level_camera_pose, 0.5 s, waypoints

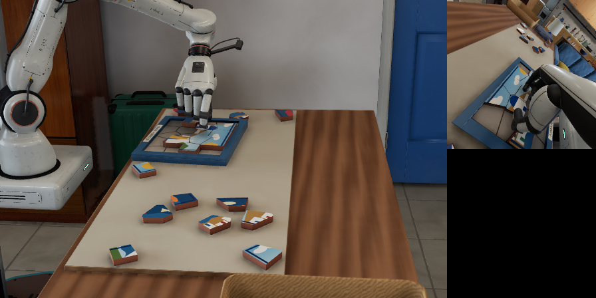R -68 642 1814, 0 100 2, -10 2 -100, 35, tips 23 29 158, 21 109 162, 9 62 105, -14 58 92, -30 56 84. Base. Camera 697, -1 37 93, 100 3 0
R483660703500600502490502400035t500500500i500500500m500500500r500500500l500500500 B500500500

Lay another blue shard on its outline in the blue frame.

R491658660500600501525501403032i501495498r500499502
